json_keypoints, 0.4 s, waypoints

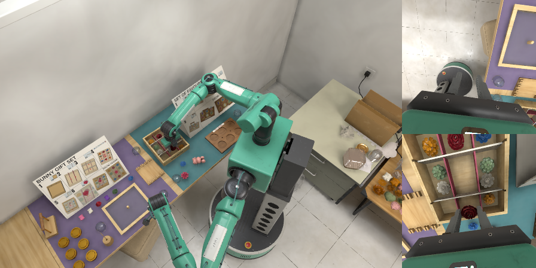R 551 26 76, -1 0 -100, -42 -91 0, 38. L 356 440 178, -1 0 -100, 90 -44 -1, 35. Base. Camera -29 740 1630, 25 -48 -84, -90 -44 -2
{"right": {"points": [551.7, 26.1, 195.7, 563.0, 52.4, 75.6, 538.7, 0.2, 75.7]}, "left": {"points": [357.6, 440.0, 297.6, 381.2, 428.1, 177.3, 331.6, 452.1, 177.9]}, "base": [0.0, 0.0, 0.000]}

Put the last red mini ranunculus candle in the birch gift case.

{"right": {"points": [552.2, 25.1, 186.7, 561.5, 47.0, 66.7, 541.3, 3.7, 66.8]}, "left": {"points": [357.6, 439.7, 297.6, 381.2, 428.1, 177.3, 331.6, 452.0, 177.9]}}
